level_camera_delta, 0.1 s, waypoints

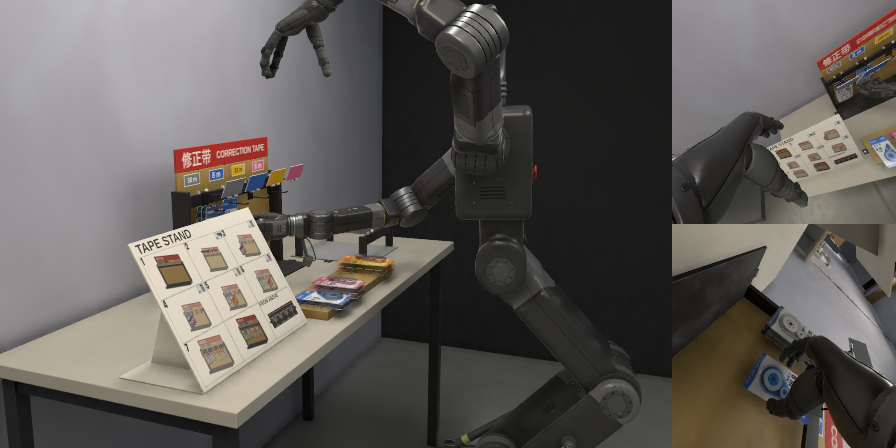R -269 389 1891, -91 0 40, -40 -3 -91, 59, tips 15 10 124, 24 84 125, 6 83 125, -10 39 63, -22 40 57. L -75 -24 1452, 0 100 0, 97 0 -26, 96, tips 15 12 123, 21 -106 124, 4 -106 125, -13 -107 122, -28 -104 102. Base. Camera 542, 0 19 98, 100 1 0

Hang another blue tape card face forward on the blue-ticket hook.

R534484483491500474501t500500500i500500500m500500500r500500502l500500501 L501499500500500500500 B500500500
